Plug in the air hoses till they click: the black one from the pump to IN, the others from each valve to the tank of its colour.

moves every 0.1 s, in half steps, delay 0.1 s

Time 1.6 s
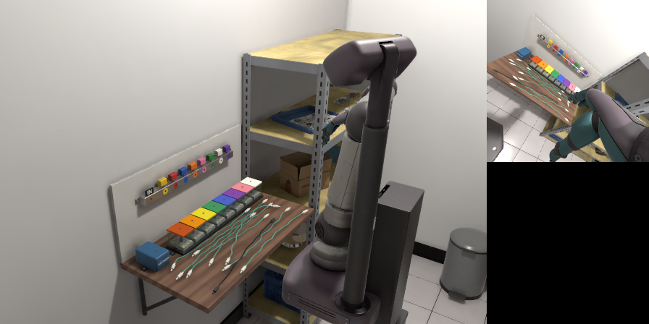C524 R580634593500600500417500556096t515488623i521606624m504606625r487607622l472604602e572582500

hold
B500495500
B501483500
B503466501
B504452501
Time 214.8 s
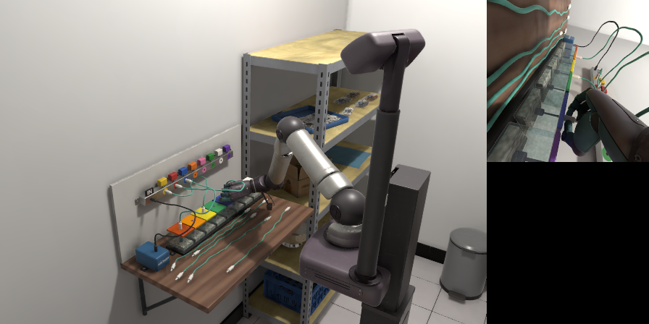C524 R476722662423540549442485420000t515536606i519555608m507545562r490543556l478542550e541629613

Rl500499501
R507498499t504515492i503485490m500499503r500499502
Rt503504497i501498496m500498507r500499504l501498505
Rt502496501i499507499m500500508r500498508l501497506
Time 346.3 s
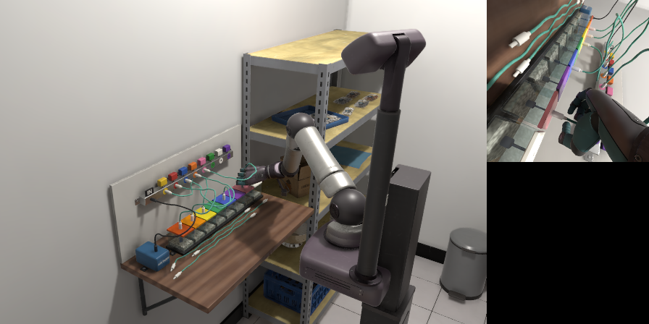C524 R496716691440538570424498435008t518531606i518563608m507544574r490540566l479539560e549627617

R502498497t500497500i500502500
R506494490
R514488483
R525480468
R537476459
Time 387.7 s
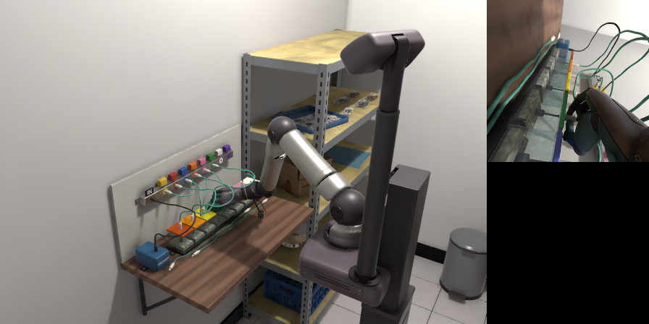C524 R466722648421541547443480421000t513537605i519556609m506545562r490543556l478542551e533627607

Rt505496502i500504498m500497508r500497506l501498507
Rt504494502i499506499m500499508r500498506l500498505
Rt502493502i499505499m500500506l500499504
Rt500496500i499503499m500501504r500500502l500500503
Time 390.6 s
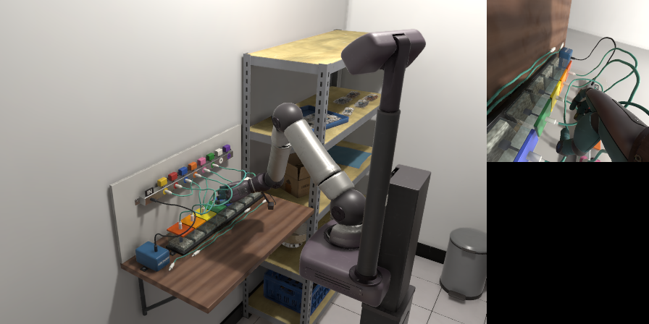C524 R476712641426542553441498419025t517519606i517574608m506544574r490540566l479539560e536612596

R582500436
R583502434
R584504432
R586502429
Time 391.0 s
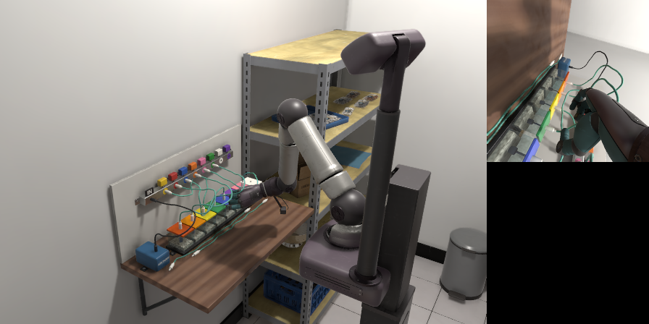C524 R488713632426542553441498419025t517519606i517574608m506544574r490540566l479539559e539608595

R589500424502498501500
R596496414
R605492403l500501501
R604488396
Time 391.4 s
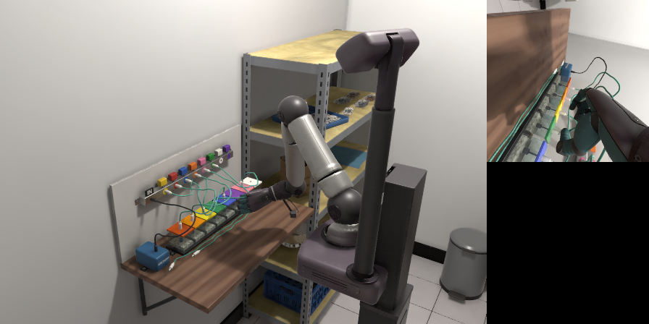C524 R498715624428547552440497420025t517519606i517574608m506544574r490540566l479539559e542605594

R577498436
R542508466
R524506481
Re496508507
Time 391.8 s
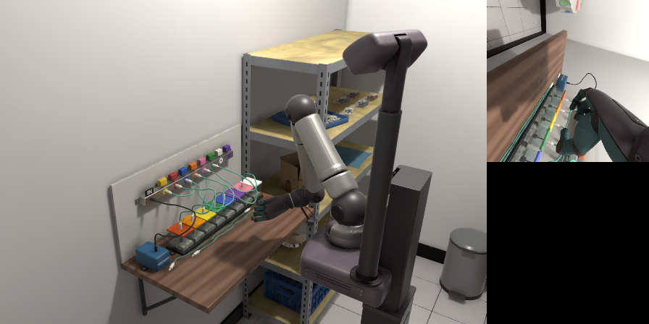C524 R511714613426542553441498419025t517519606i517574608m506544574r490540566l479540560e546605596

hold
hold
hold
hold
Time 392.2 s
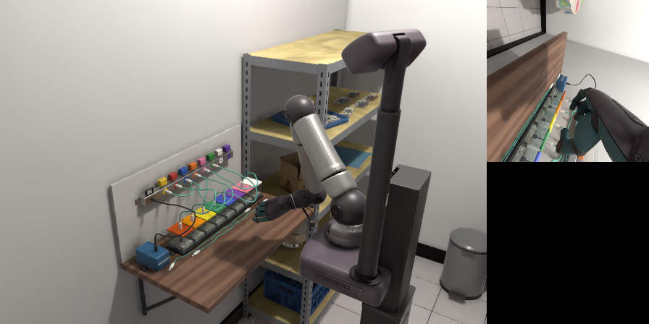C524 R512714613426542553441498419025t517519606i517574608m506544574r490540566l479540560e545606597

hold
R494506485486502497500t500504500i500495500
R485512469473504492500
R475518451453508485500i500495500
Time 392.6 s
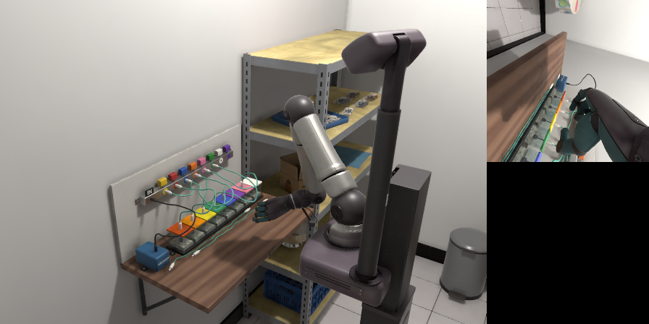C524 R512715612426544552441496419022t517521606i517572608m506544574r490540566l479540560e545606597

R465524439442510481500i500495500
R460526432435512477500t500503500
R457530425432514474500i500497500
R456532423432516471500t500503500i500499500
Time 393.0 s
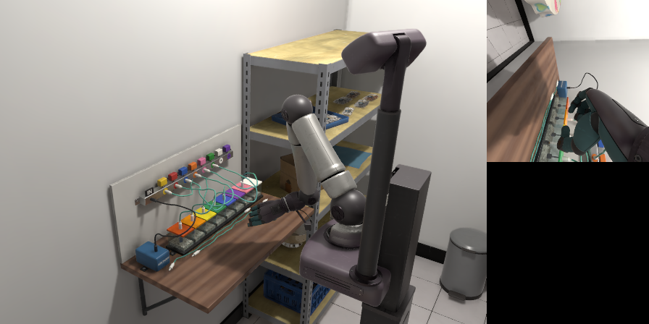C524 R507719603434564540436480426015t517525606i517566608m506544574r490540566l479540560e542604593

R454532422433518469500t500500499i500498500
R449534423433520467500t501504498i501494497m500500498r500500498l500500498
R444536425436522467500t500501499i500498499m500500499r500500499l500500499
R432540432437526465500t501506499i501496498m500500498r500500498l500500498
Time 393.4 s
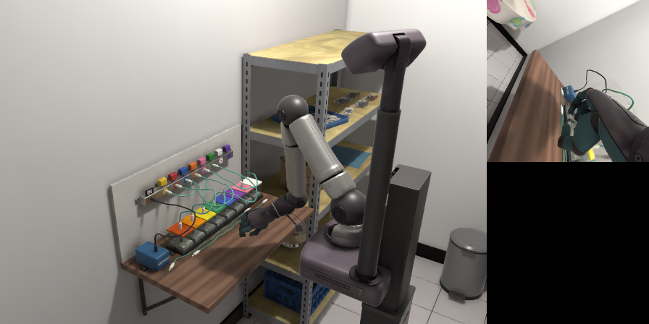C524 R500725590449584519425468442010t517528605i518562606m506543573r490540565l479540559e539603588

R423542441440530464500t500500502i499504502m500500501r500500501l500499501
R420538459443536463500
R420532478447540463500t500498501
R422524500451544465500i500501500
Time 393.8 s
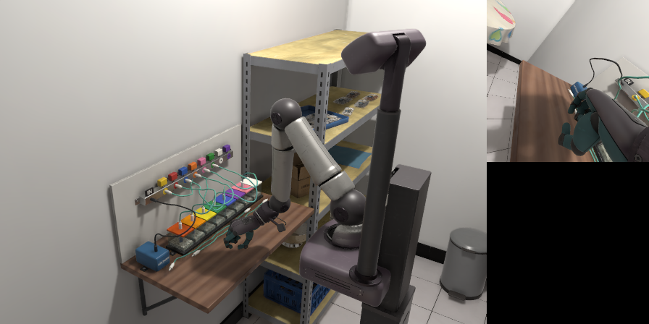C524 R489732581468595497412469465011t517529607i517565608m506543574r490540566l479539560e533605585

R422520516454550467500
R425516531457554471500
R427514540459558475500
R431510546462562478500
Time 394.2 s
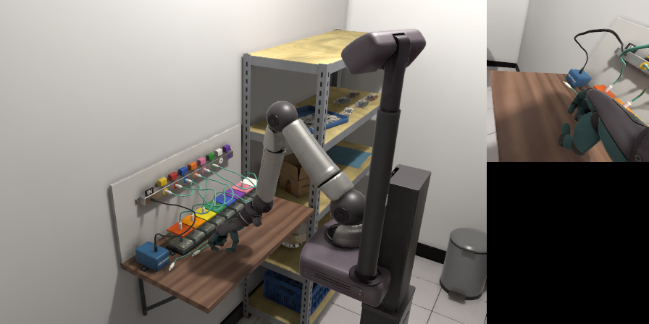C524 R478736582481596480402480495011t517529606i518566608m506543574r490540566l479539560e530607584

R434510548464564482500e485518506
R436510549465568485500
R439510548466568490500
R444508542471562495500
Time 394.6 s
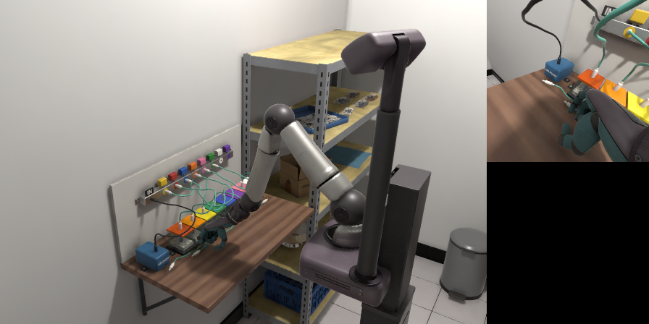C524 R467737589482593467405493531011t517529606i518566608m506543574r490540566l479539560e528609585

R454508536476554498500
R470504525485536498500
hold
hold
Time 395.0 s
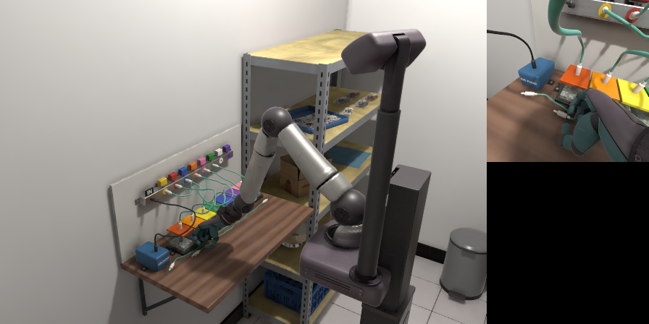C524 R461738593474589462416499555009t517529606i518562607m506543574r490540566l479539560e526612586

Ri499505501
Ri498507501
R495500509498500499500i498508501
R497500505t499496500i497513501
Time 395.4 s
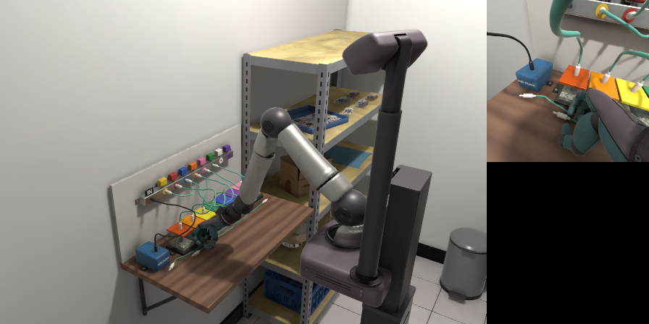C524 R460738593473589463418499557009t517529606i518561607m506543574r490540566l479539560e525612585

R505504496497502498500t498487504i495528504
R511506485495502497500t498482512i494544514
R508514486t499480517i496543513
R506522490t502485513i500527506
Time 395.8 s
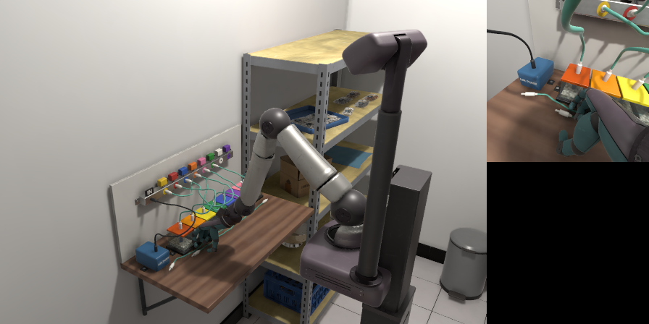C524 R461739592473589462418499558038t516514615i513590621m506543574r490540566l479539560e524613584

R504522493t501492506
R503518495t499497501i502505500
Rt499499500i501502500
Rt499499500i500499501
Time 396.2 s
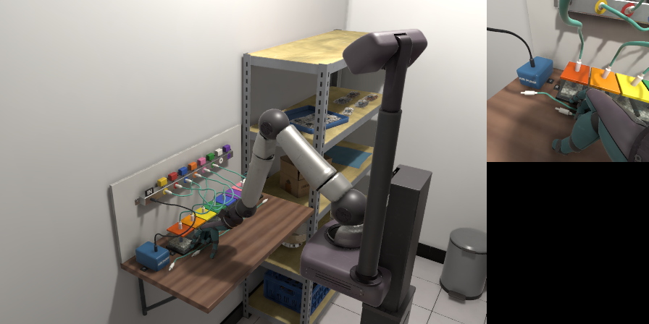C524 R462740592471588462419498559056t516502625i516603624m506543574r490540566l479539560e523613584

Ri500496500
Ri499495501
Ri499493501
Rt500502500i499495501
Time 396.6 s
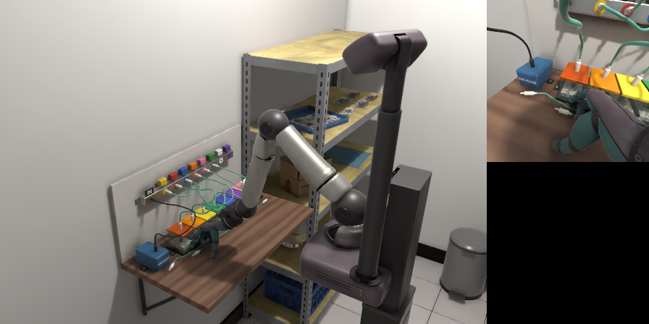C524 R462740592470588463419498559056t515502625i516601625m506543574r490540566l479539560e523614584

R500516491t501506496i499486495
R500520488t500510489i499485494
R501522487t500511483i499481488
R499514490t500509486i501486487
R501508494t501511492i501489490
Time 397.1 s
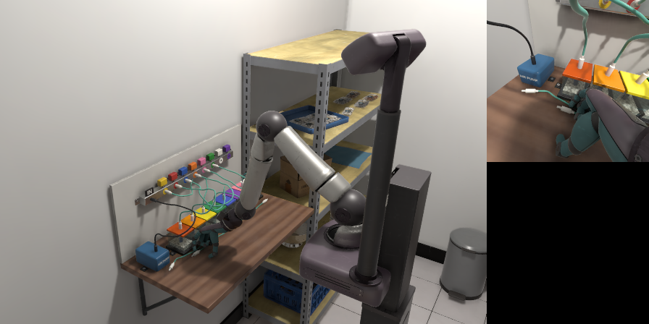C524 R461743590473588462419500558037t516512615i515584618m506543574r490540566l479539560e522615584

R503506495t501510497i501490495
R500510496t501505499i501492499
R500510496t501506500
R502510497t500502500i500499500
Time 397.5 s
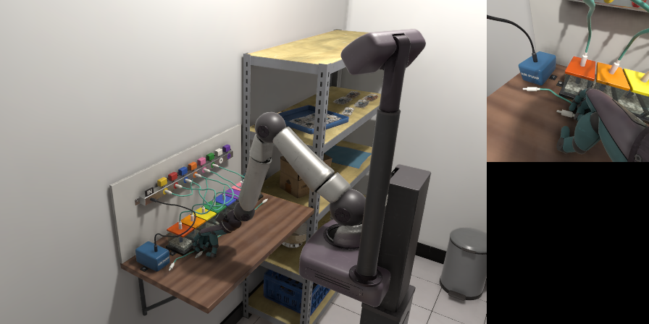C524 R461744590474588461418501558019t517524606i517570608m506543574r490540566l479539560e521616584

R502510497t500502499i501494498m500500499r500500499l500501499
R504508497t500501500i500498500m500500501r499500500l500501500
Rt500500499i500498500
R504502500t501508497i502492497m500500498r500500498l501500499
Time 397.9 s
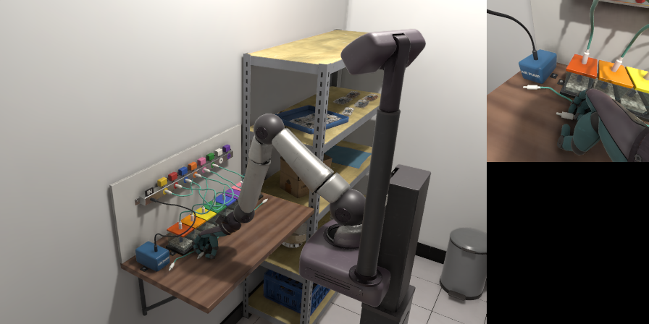C524 R461746589474588461418501557013t517527606i518565607m507543574r490540566l478539559e520617584

R505500503t502515494i503485493r500500497l501500497
Rt500499501i499502501m500500499r501500500l501500500
R505500503m500500502r500500502
Rt499493503i498509504l500500502
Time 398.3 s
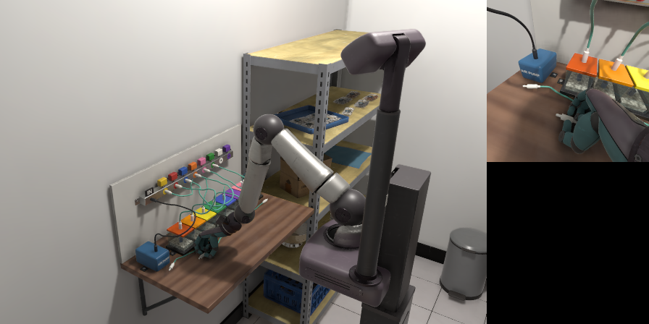C524 R461747589474588461418501557002t518534604i519558605m507543572r490540564l479539558e520618584

R506500501t500497501i500503501
Ri500501500
hold
hold
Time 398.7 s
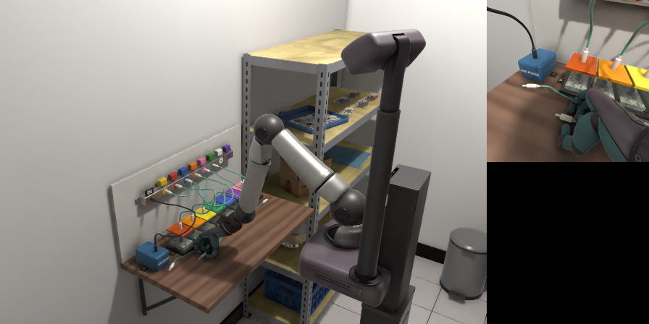C524 R462747590474588461418501557013t517527606i518566608m507543574r490540566l479539560e520618585

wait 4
R503500502
hold
hold
hold
R503502495499492502500i499500501
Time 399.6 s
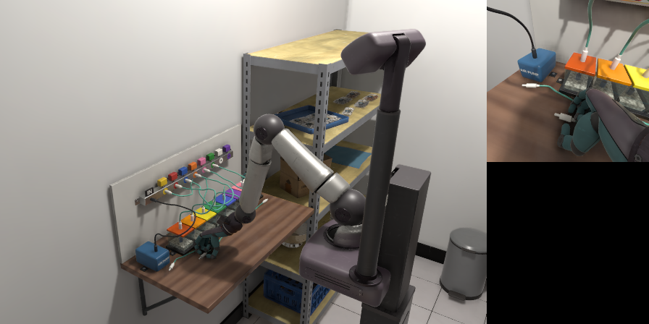C524 R462747590474588461418501557013t518527606i518566607m507543574r490540566l479539560e520618585

R502504492501486503500t499501500
hold
R502506492
hold
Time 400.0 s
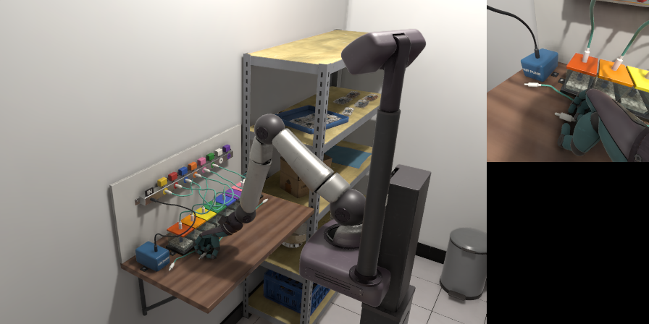C524 R462747589474588460416500554012t518528606i517566608m507543574r490540566l479539560e521618586

hold
R503504495500498500500t500499501
hold
Rt500504501i500495501
Ri501495500
R502506497i501495500
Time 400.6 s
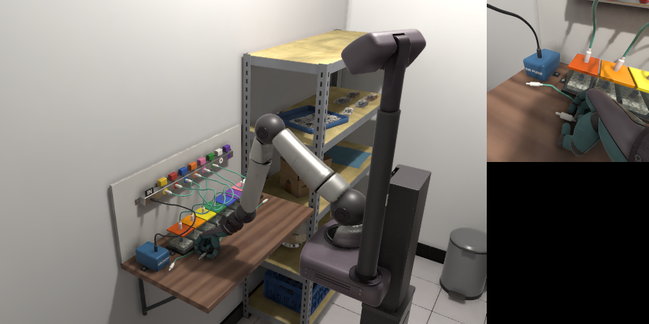C524 R462747589475588460415499552011t518529606i517565608m507543574r490540566l479539560e521618587

Rt500502500i501495500
Ri500495500
Rt499502500i500495500
Rt499503500i500495500
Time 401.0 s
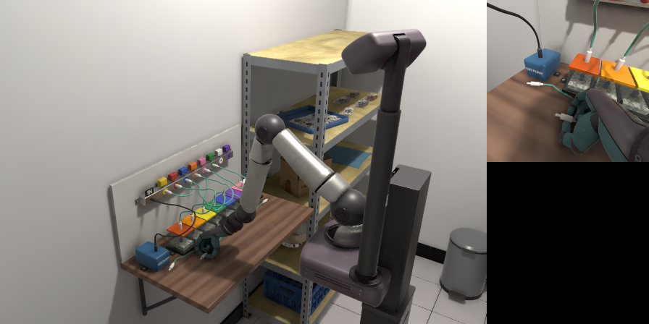C524 R462747589475588460415499552004t518533606i519559608m507543574r490540566l479539560e521618587

Rt499501500i500500501
Rt500506497i501494497m500500499r500500499l500500499
Rt501512494i503489493m500500497r500500497l500500497
Rt501517491i503484490
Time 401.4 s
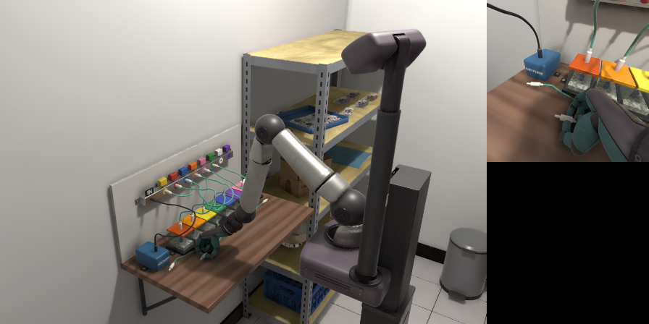C524 R462747589475588460415499552002t518534606i519557607m507543574r490540566l479539559e521619587

Rt501516492i501485491m500500497r500500497l501501497
Ri497486492m500500497r500500497l501501498
Ri501485491m500500497l501501498
Rm500500497r500500497l500500498
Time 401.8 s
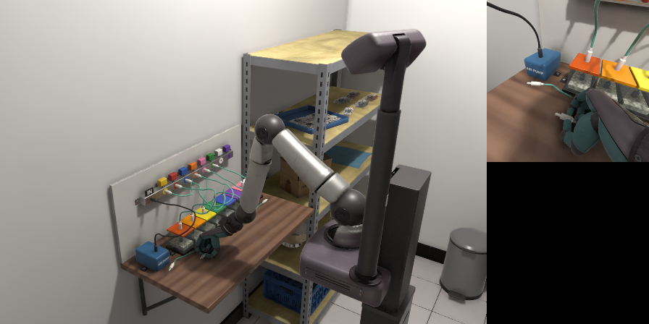C524 R462747589475588460415500552000t518535605i519555607m507544570r490540562l479540556e521619587

hold
Rm500500497r500501497l500500498
hold
Rm500500497r500501498l500501498
R504492500
R508474502
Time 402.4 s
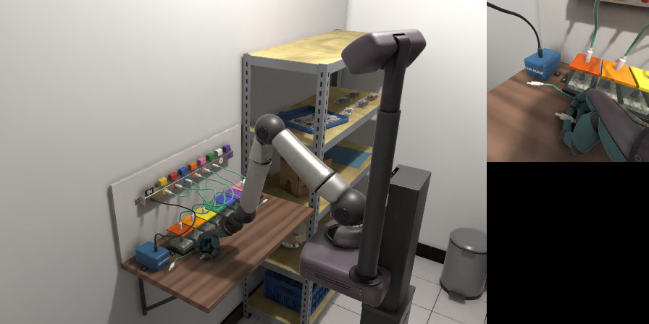C524 R462747589475588460415500552000t518535605i519555607m507544564r490541557l478541552e521619587

R524452495502506497500m500501499r500501499l500501499e523452472
R546430484503514495500t501513493i502488493e533424445
R571414471505522491500t501509496i501492496m500501499
R589402465506528490500t501507497i501493497m500501499r499501499
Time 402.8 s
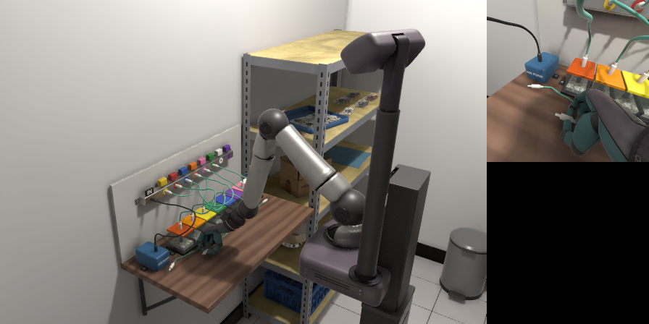C524 R466740588475589462417501555000t517535606i519555607m507544563r490542556l478542551e523613584

R592388471509530489500t501508496i501492495
R583376482508530491500t501510495i502490494
R567364499508532491500t502512494i503489493r500501500
R549358514505532491500t502514493i503487492
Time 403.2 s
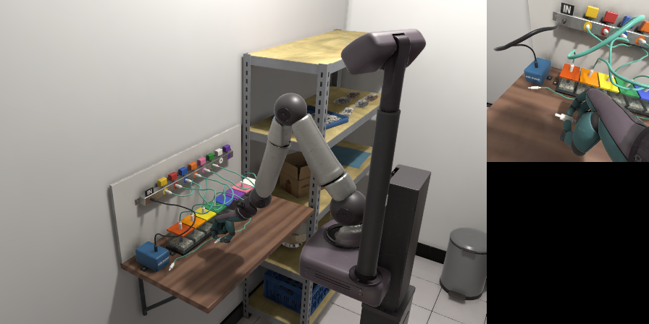C524 R478724584475592469426502567001t517535606i519556608m507545562r490543556l478542551e535596569

R533352528504532493500t502515492i503486491
R521350537503532495500t502516491i503485490
R515350543503532495500
R512350548502532497500t502513493i503487492
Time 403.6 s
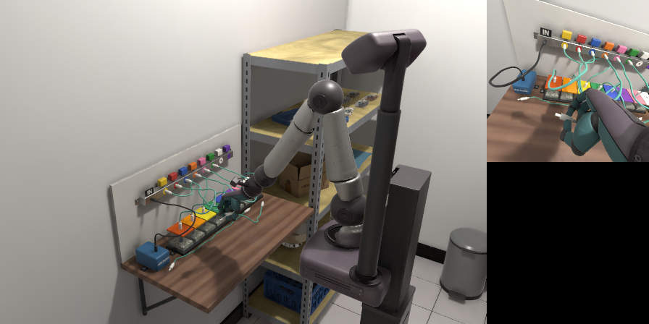C524 R483702588473593476439503579000t517535606i519555608m507545562r490543556l478542551e558583557

R512350548499532497500t501509496i501491495r500500499
R512350548497532498500t501507497i501493496
R511350545496532500500
R511350543494532499500
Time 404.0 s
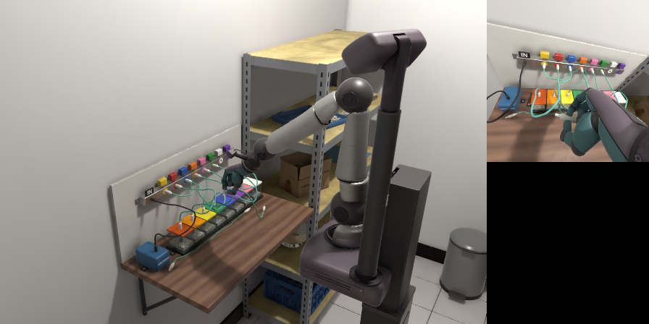C524 R485680596471594480453504588001t517535606i519556608m507545562r490543555l478542551e576580549

R511350545491532500500
R510352547490532501500
R512352548487532502500
R512352548485532503500
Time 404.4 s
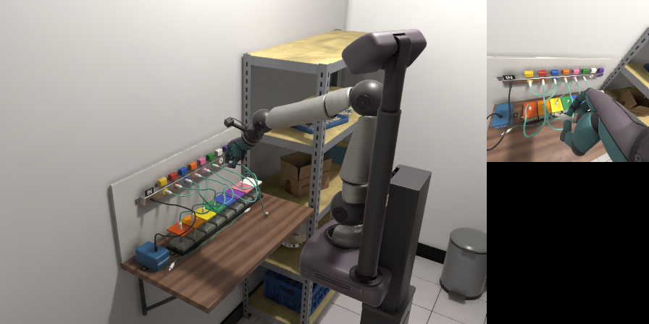C524 R486657603467593482469508595001t517535606i519556608m507545562r490543555l478542551e584580542

R512352548482534504500
R511352550480534503500
R511352550478532502500
R510354552477532503500
